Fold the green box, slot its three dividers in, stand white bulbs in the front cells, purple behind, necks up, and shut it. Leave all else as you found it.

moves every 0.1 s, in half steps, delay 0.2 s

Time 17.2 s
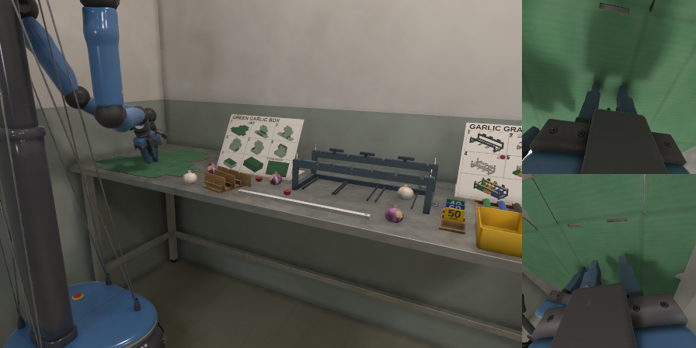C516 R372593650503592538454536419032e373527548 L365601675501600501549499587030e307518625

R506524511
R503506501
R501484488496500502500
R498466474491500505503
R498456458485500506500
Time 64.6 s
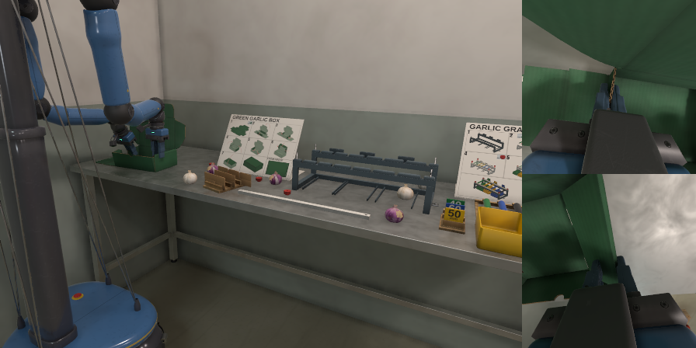C516 R383586642498600502591502458026e375526562 L339594686521588544590500457006e278527600

R509506495
R509510495
R509514495495502496490
R509518495
R507522496
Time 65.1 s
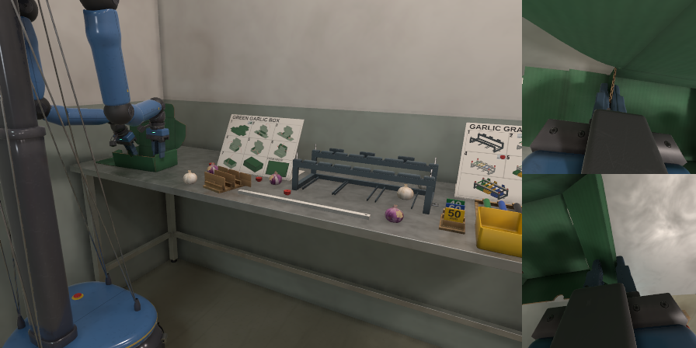C516 R383586642499600502591502459025e375526562 L339594686521588544590500457006e278527600

R507526496
R509530495
R507534496
hold
hold
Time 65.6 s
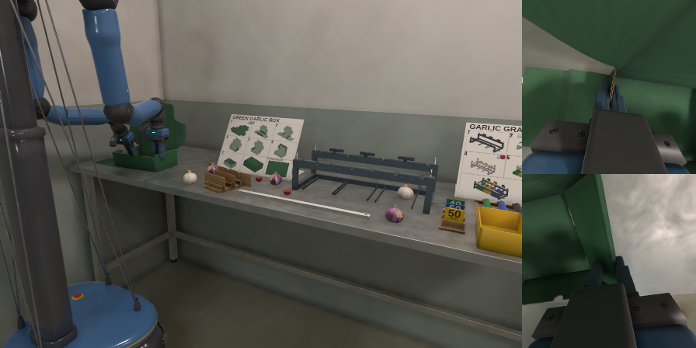C516 R383586642499600501591501459024e375526563 L339594686521587544590500457006e278527600

hold
hold
R506532494499504498490
hold
R505526497
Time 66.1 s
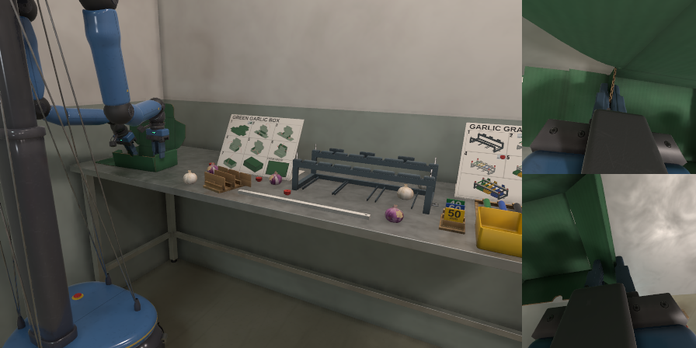C516 R383587642499600501591501459023e375526563 L339594686521587544590500457006e278527600

R504512500
R502502504496502497510
R502500504496502497509
hold
hold
